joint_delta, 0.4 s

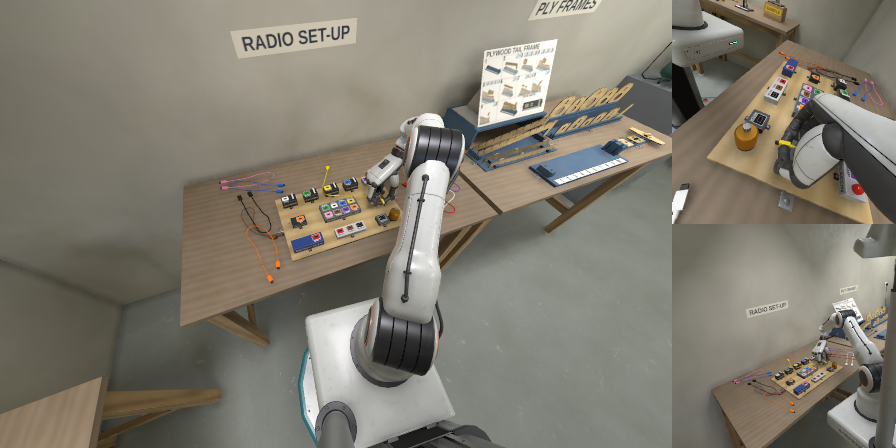R joints 28 52 69 -120 -116 96, 548 -194 17, -30 -3 -95, -10 99 0, 0, tips 25 55 154, 26 78 156, 9 63 91, -14 61 81, -31 59 73. Torso joints 508. Base. Camera 13 137 714, 57 -14 -81, -25 -97 0

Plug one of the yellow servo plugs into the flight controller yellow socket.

R526432555540513476500t503521488i504480488m500500499r500501498l500501499 B500500500
